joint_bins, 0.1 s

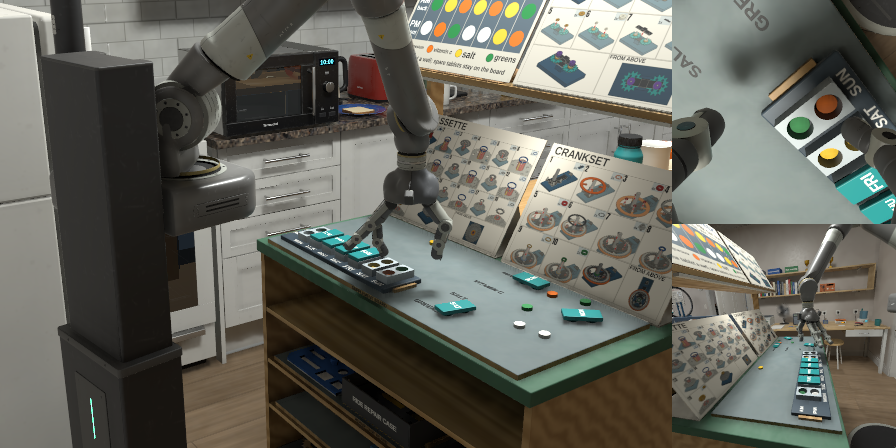R joints 49 41 34 119 -54 38 -119, 495 -156 100, 0 0 -100, -59 81 -1, 88, tips 0 -57 176, 30 123 158, 0 54 178, -30 117 164. Torso joints 916. Base. Camera -734 -1243 702, 65 69 -32, 73 -68 0

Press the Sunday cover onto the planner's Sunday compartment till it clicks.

128 133 126 116 132 134 130 147 128 128 128 128 128 128 128 128 128 128 128 128 128 128 128 128
